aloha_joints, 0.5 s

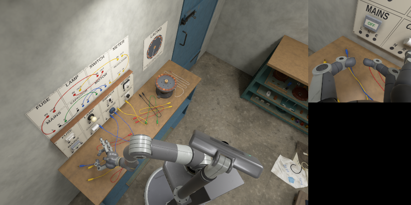R joints -69 54 -4 124 34 -71 100, 387 546 954, 57 69 -44, 82 -54 20, 18, tips 0 -22 158, 30 124 157, 0 20 160, -30 125 157. Torso joints 885. Base. Camera -116 444 2381, 46 -26 -85, -39 -92 7
[-1.203, 0.941, -0.078, 2.159, 0.593, -1.242, 1.745, 0.12, 0.000, -0.022, 0.158, 0.030, 0.124, 0.157, 0.000, 0.020, 0.160, -0.030, 0.125, 0.157, 0.885, 0.000, 0.000, 0.000]

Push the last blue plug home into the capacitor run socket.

[-1.193, 1.064, -0.069, 1.936, 0.409, -1.031, 1.704, 0.12, 0.000, -0.023, 0.158, 0.030, 0.125, 0.157, 0.000, 0.020, 0.160, -0.030, 0.124, 0.157, 0.885, 0.000, 0.000, 0.000]
